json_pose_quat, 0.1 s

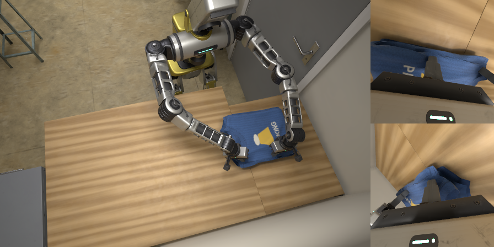R 601 23 60, 30 46 -84, -45 -71 -55, 0. L 633 185 62, 9 -14 -99, -14 -98 13, 0. Base. Camera 748 -375 1223, -34 16 -93, 36 93 3
{"right": {"position": [0.601, 0.023, 0.060], "rotation": [0.274, -0.920, 0.268, -0.082], "gripper": 0.000}, "left": {"position": [0.633, 0.185, 0.062], "rotation": [0.068, 0.994, -0.067, 0.051], "gripper": 0.000}, "base": [0.000, 0.000, 0.000]}

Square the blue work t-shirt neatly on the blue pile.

{"right": {"position": [0.600, 0.021, 0.050], "rotation": [0.265, -0.923, 0.269, -0.078]}, "left": {"position": [0.634, 0.190, 0.057], "rotation": [0.064, 0.995, -0.065, 0.049]}}
